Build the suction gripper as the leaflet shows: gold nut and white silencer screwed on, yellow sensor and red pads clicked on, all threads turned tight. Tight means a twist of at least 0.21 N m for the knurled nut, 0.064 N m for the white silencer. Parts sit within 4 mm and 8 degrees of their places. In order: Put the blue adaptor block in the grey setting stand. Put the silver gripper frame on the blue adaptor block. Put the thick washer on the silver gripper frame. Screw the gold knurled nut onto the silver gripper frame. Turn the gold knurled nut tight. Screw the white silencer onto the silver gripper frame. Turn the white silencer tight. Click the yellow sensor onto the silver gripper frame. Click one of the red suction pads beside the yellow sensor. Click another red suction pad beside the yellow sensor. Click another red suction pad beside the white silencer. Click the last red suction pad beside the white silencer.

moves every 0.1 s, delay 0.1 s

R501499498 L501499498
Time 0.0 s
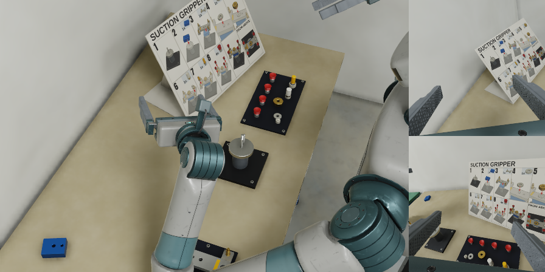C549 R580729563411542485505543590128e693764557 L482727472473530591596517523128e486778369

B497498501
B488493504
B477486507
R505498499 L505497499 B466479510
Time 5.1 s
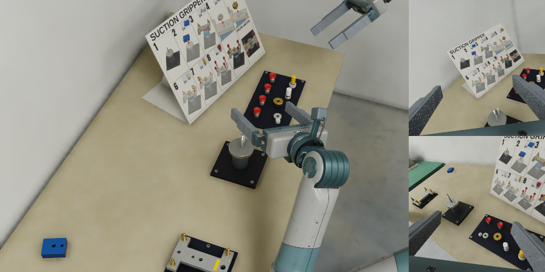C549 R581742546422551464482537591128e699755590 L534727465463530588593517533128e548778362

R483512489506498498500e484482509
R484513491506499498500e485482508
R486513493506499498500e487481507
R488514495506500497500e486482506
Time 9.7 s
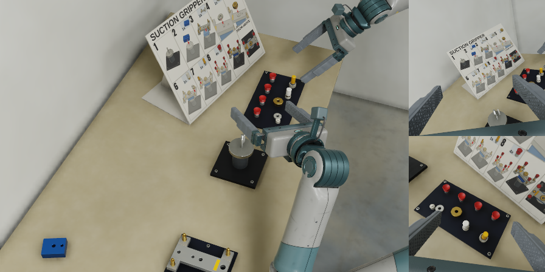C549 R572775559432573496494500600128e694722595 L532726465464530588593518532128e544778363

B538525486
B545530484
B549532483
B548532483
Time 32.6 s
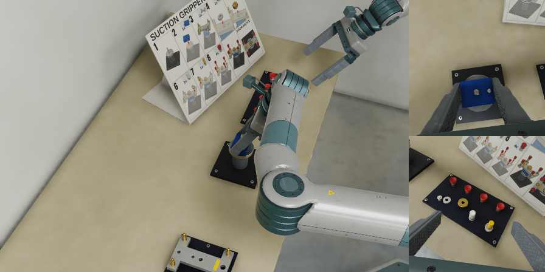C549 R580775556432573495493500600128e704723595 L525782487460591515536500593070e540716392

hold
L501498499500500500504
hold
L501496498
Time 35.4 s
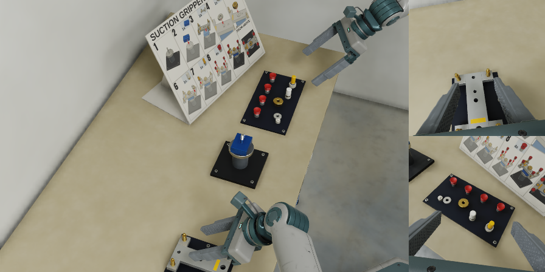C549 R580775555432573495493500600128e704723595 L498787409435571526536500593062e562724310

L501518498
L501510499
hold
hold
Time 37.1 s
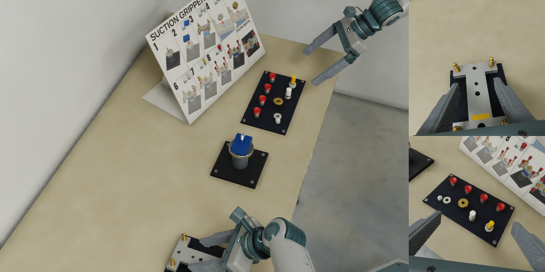C549 R580775556432573495493500600128e704723595 L498795408434571526536500593062e562728311

L501506500
L501505500
L501502500500500500500
L501501499500500500460
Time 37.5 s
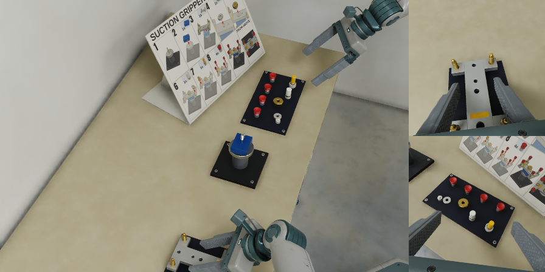C549 R580775556432573495493500600128e704723595 L498797409434570525536500593062e562729311

L501499499500500500460
L501499499500500500460
L501499500500500500490
R500499499500499500460 L500498500500500500490
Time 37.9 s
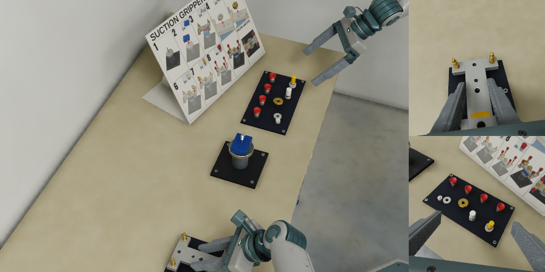C549 R580775556432573495493500600128e704723595 L498797408434570525536501593040e562729311

R498499497500496500460 L501494500500500500490
R495499495500492500460 L501488500
R491499490500484500460 L501477501501501500500
R487499486500476500460 L502468504501503500500e501484497
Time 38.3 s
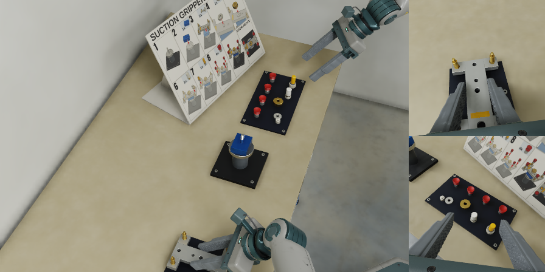C549 R578775554433574488483500599052e702723595 L498794409434571525536500593040e562728311

R482499483500469501488 L505463512500508500500e500481498
R480499482499465501500 L508463522500513500500e498481501
R479500481499464501500 L512467536500521500500e495483505
R479499480499463502500 L516470547500527501500
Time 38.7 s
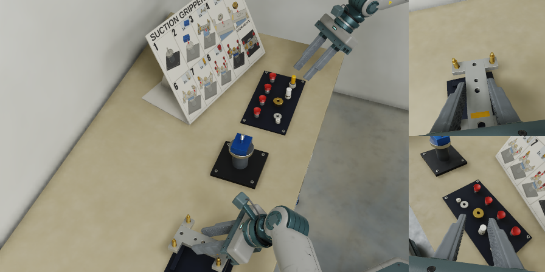C549 R571775548443573463446501584040e692723596 L500781416439571535549500587040e561721311

R479500479499463502500 L518473555500532501500
R480501479499463502500 L520474558501534501500e487483519
R481503480499464501500 L521475559501535500500e484481525
R482505480500465501500 L521475559501535500500e482481529
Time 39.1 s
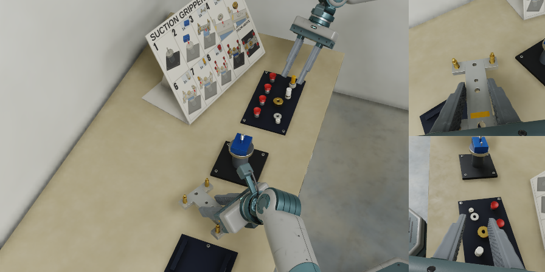C549 R564776541465572440414501551040e672727594 L507773436458571556580500560040e557715317

R484511478500470501500 L521478559501535500500e479485537
R486519476500476501500 L521482559501535500500e477490543
R491531476500485500500 L522488560500535501500
R494539480 L522491561501534501500
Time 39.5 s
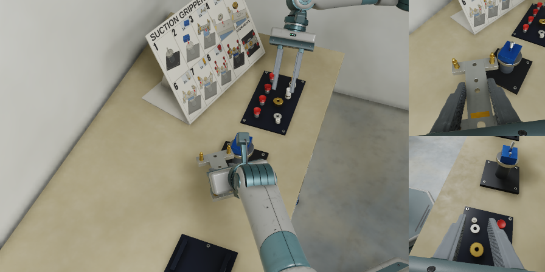C549 R558783533485571432402500521040e654732589 L514767458486571569598500520040e549711331

R498540486501498500500 L522495560501534501500
R500536492 L522498558501533500500
R500526496 L520500551501529500500
R501517499 L517502541501524500500
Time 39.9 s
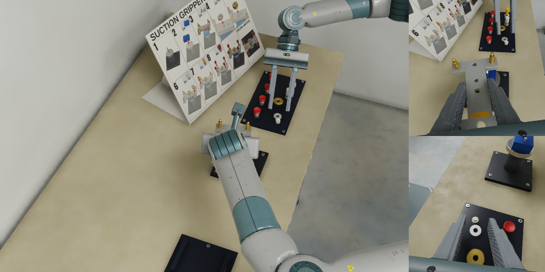C549 R557796529487572432402500519040e651739587 L521766479515571569598499479040e541717353

R501507500500500501500 L512504527501516501500
L507504515501509501500
R501499499 L504502506
hold
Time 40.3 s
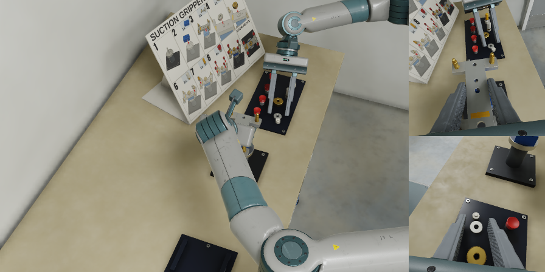C549 R557799530486572432402500519040e651740587 L524768487525571566593500464040e540721363

hold
hold
L502499499
L504499499
L506498500
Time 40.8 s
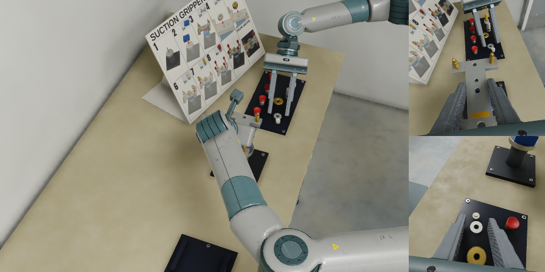C549 R557799530486572432402500519040e651740587 L525768487525571566594500465040e540721363

L506498500
L507498500
L507499501
L506500500
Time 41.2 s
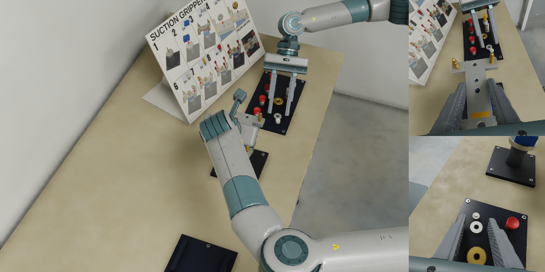C549 R557799530486572432402500519040e651740587 L527769488525571566594500465040e540721363

L504501500
L502503499
L501505499
L501506499
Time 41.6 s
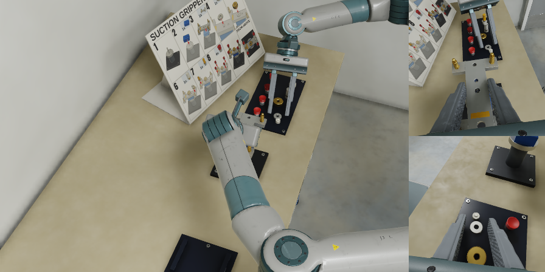C549 R557799530486572432402500519040e651740587 L528770488525571566594500465040e540722363

L501505499
L501505499
L501505498
L501505498
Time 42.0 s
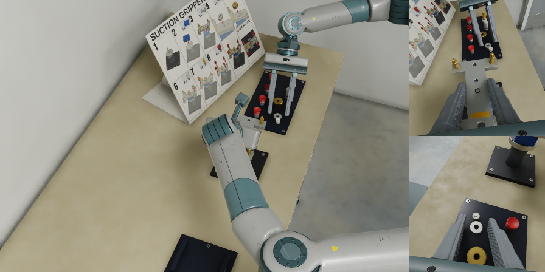C549 R557799530486572432402500519040e651740587 L528773488525571566594500465040e540723363

L501505499
L501505499
L501505499
L501505499e499502505
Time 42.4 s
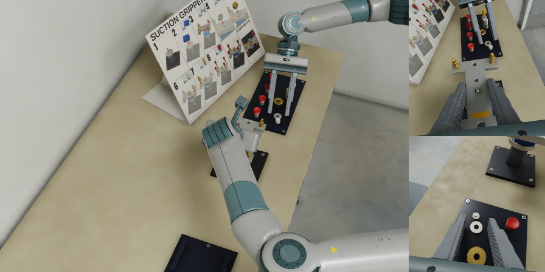C549 R557799530486572432402500519040e651740587 L528775488525571566594500465040e540724363

L501505499
L501504499
hold
hold
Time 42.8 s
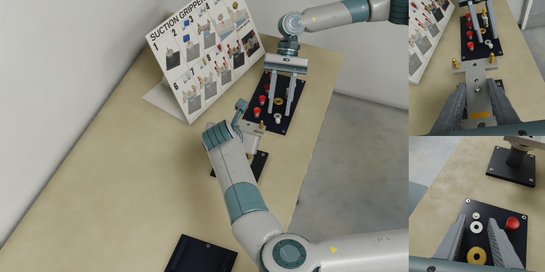C549 R557798530486572432402500519040e651740587 L528776488525570567594500465040e540725363

hold
R500500498 L501501498499500500514
L501501498499500500518
R500501497 L501500499
R501502497 L500498499
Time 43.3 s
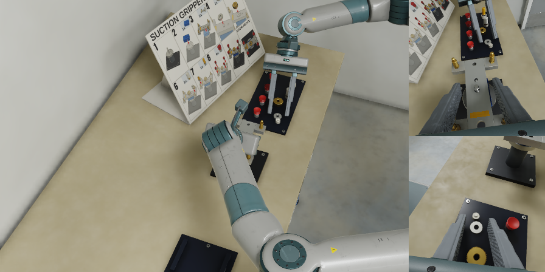C549 R557799529486572432402500519040e651740587 L528777488525571566594500465058e540725363

L500494497
R501501498 L499489494
L497479488
R500500499500499500460 L495471482500499500500
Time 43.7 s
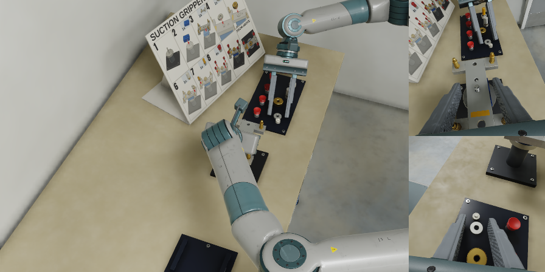C549 R557800529486572432402500519040e651741587 L527775487525571566593500465058e540723361

L495467472500495500500
R501499499 L496468463501491500500
L496472453501484500500
L498479446501479500500e520481438
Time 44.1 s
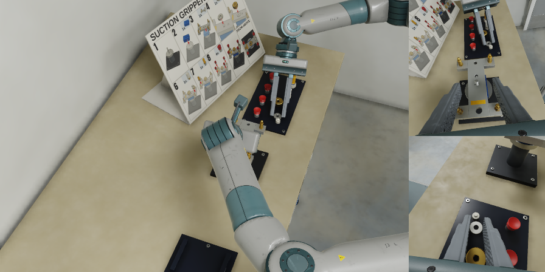C549 R557800529487572431402500518023e650741587 L525764477520571568596500472058e543717348

L499482441501475499500e526479434
L500484439501474499500e531480434
L500484438501473500500
L500484438501473500500
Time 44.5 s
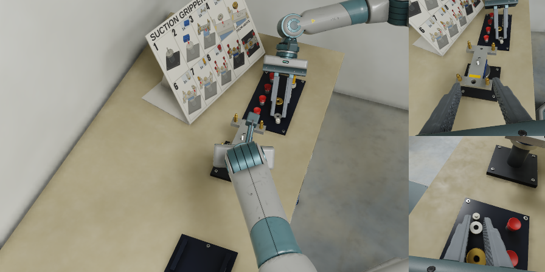C549 R557800529487572431402500518023e650741587 L524757456498570572600500503058e554709323

L500483437501473500500
L500484437501473499500
L500484441501474500500
L500486448501477500500
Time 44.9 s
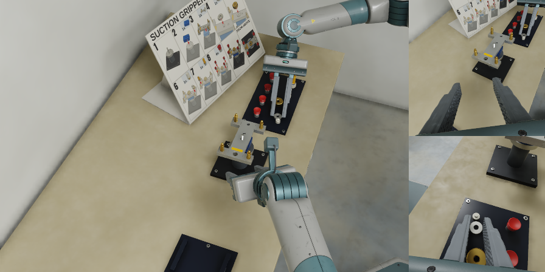C549 R557800529487572431402500518023e650741587 L524752433474569568593500536058e568708304

L500489461500482500500
L500493473500488500500e515499487
L500496486
hold
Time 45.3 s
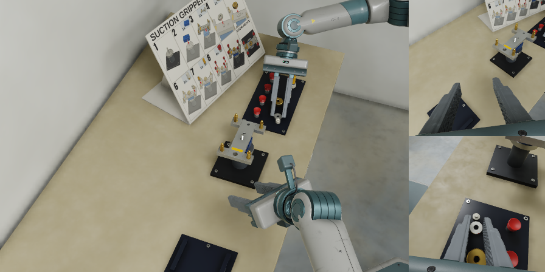C549 R557800529487572432402500518023e650741587 L523748419460568561584500555058e576709297

hold
hold
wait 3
R501499501
hold
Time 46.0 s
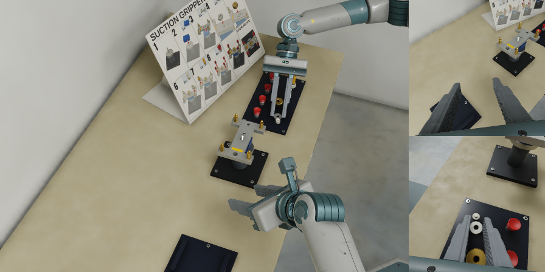C549 R557800529487572432402500518023e650741587 L523748419459568561583500555058e576709296

hold
hold
R501494499
R501487499500501500500
R501475499
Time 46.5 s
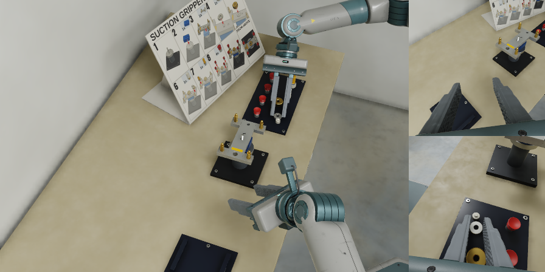C549 R557799529487572431402500518023e650740587 L523748419459568561583500555058e576709296

R499465498500503500500e499483503
R495456492500508500500e504478505
R491451486500514500500e507476506 L501499500500499500500
R485448479500522500500e508474506
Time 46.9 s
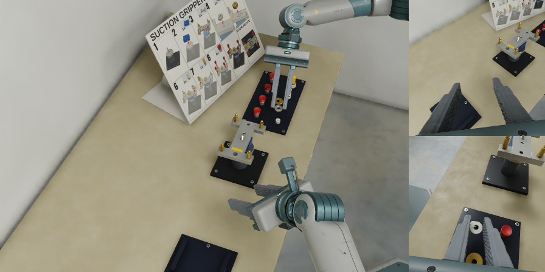C549 R556787527483572433403500525023e652733589 L523748419459568561583500555058e576709296

R481448474500528500500e507472505
R478454470500531500500e500470502
R477460467499531500500e492464498 Le498500502
R476470466499530500500
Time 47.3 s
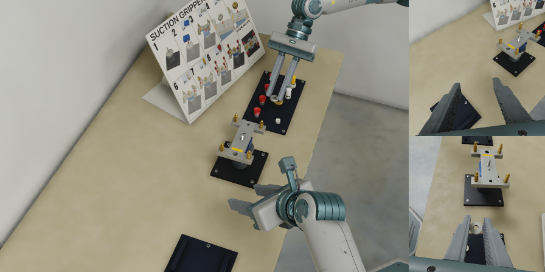C549 R549769518461573443417500556023e653721590 L523748419459568561583500556058e575708297

R475480465499528501500
R475489463500527501500
R474494461500526500500e454499478
R472496459500527500500e447510473
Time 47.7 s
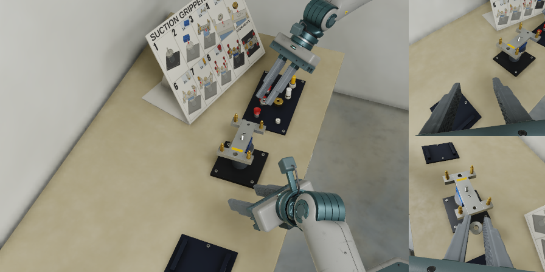C549 R539763505444572459441500581023e642713585 L523748419459568561583500556058e575708297

R471500459500529501500e440513465
R471501459500529502500
R475504465500525502500
R482509473500519501500
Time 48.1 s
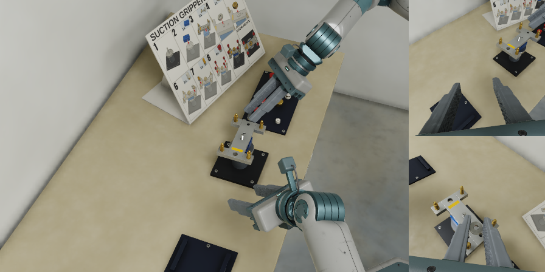C549 R529763490434572480471500596023e621717572 L523748419459568561583500556058e575708297

R490512485
R497511494500505500500
R500507500
L502498501
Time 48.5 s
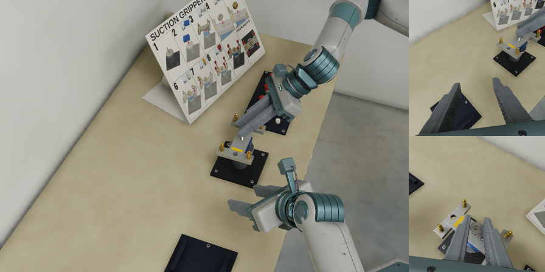C549 R525767485432572489484500599023e614720566 L523748419459568561583500556058e575709297

hold
hold
hold
R502499501
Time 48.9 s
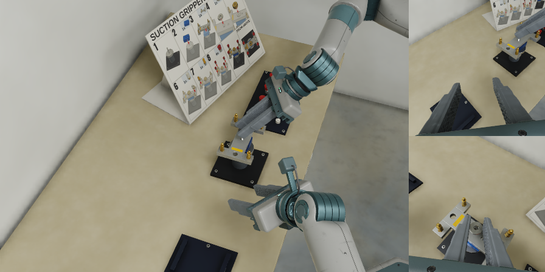C549 R525768485432572489484500599023e614720566 L523748418459568561583500556058e576709296

hold
hold
R502499502
hold
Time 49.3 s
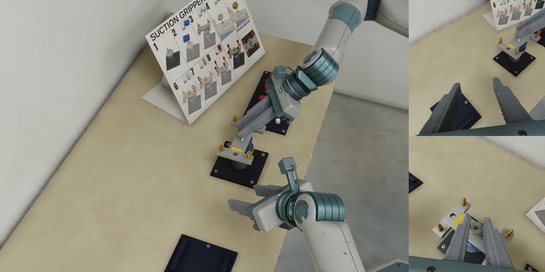C549 R525768485432572489484500599023e614720566 L523748418459568561583500556058e576709297

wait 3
R502499500
R502500499
R502502499
R502504499
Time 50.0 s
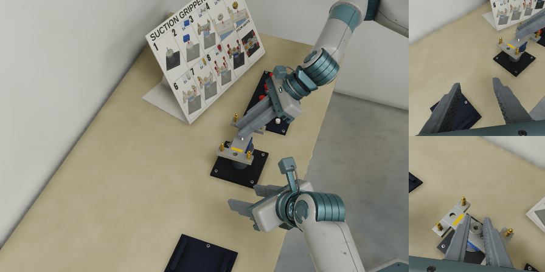C549 R525768485432572489484500599023e614720566 L523748418459568561583500556058e576709297

R501505500
R501505500
R502505501
R502505501
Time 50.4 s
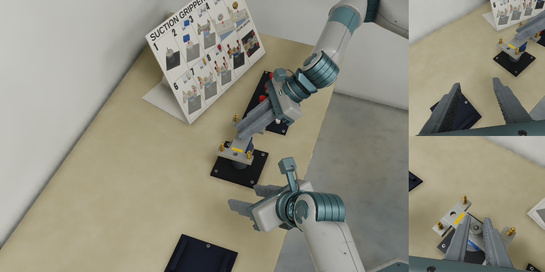C549 R525770484432572489484500599023e614722566 L523748418459568561583500556058e576709297

R502505501e500502500
R502506501e500503500
R502505501e500504500
R502505501e500504500
